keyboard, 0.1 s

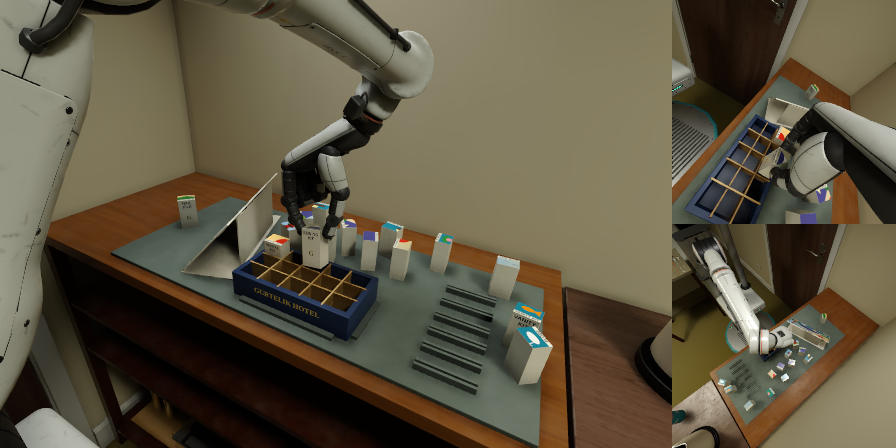R -24 304 571, 5 98 -17, -88 12 46, 18, tips 22 39 176, 22 94 178, 9 64 89, -14 60 80, -31 59 72. Base. Camera 436, 2 46 89, 100 -5 0

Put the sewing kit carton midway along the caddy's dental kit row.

> d1 f4 s3 i2 j1 x15
